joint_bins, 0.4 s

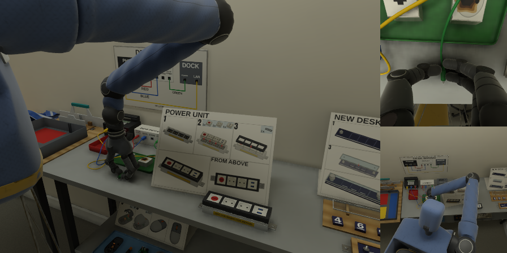R joints 89 -8 -123 109 -59 -14 -90, 471 198 2, 5 2 -100, 41 -91 0, 4, tips 0 -16 158, 15 7 160, -15 15 159. Torso joints 805. Base. Camera 109 -699 593, 57 73 -38, 79 -62 0

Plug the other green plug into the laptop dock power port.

131 129 131 131 126 130 130 0 128 128 128 128 128 128 128 128 128 128 128 128 128
